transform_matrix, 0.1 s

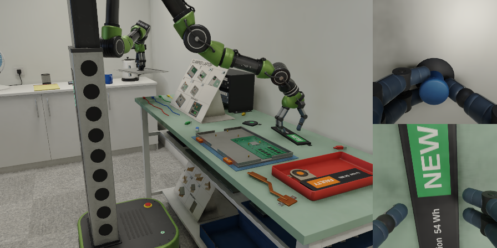R 621 -442 36, 0 0 -100, -98 19 0, 57, tips 0 -38 146, 12 37 147, -12 37 147. L 235 467 213, 0 0 -100, -8 100 0, 12, tips 0 16 144, 12 -13 146, -12 -12 145. Base. Camera -229 -1370 423, 37 88 -30, 92 -39 -1
right matrix: -0.193 -0.981 -0.002 0.621 -0.981 0.193 -0.001 -0.442 0.002 0.002 -1.000 0.036; gripper: 0.057; thumb: 0.000 -0.038 0.146; index: 0.012 0.037 0.147; middle: -0.012 0.037 0.147
left matrix: -0.996 -0.084 -0.001 0.235 -0.084 0.996 -0.001 0.467 0.001 -0.001 -1.000 0.213; gripper: 0.012; thumb: 0.000 0.016 0.144; index: 0.012 -0.013 0.146; middle: -0.012 -0.012 0.145
base: 0.000 0.000 0.000

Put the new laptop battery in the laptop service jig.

right matrix: -0.192 -0.981 -0.001 0.621 -0.981 0.192 -0.002 -0.440 0.002 0.001 -1.000 0.023; gripper: 0.058
left matrix: -0.996 -0.084 -0.001 0.235 -0.084 0.996 -0.001 0.466 0.001 -0.001 -1.000 0.214; gripper: 0.000; thumb: 0.000 0.002 0.139; index: 0.012 0.000 0.140; middle: -0.012 0.001 0.139
